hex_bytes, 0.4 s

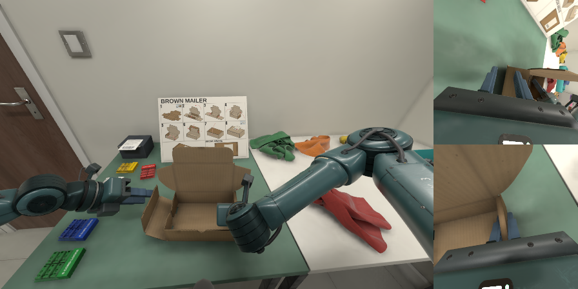R 57 410 285, 1 73 68, 100 0 -2, 9. L -218 365 291, 56 66 50, 77 -64 -1, 36. Base. Camera 432, 0 52 85, 100 0 0

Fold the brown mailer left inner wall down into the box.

800800800800800800FFF7809B28D35E58006B794D800800800
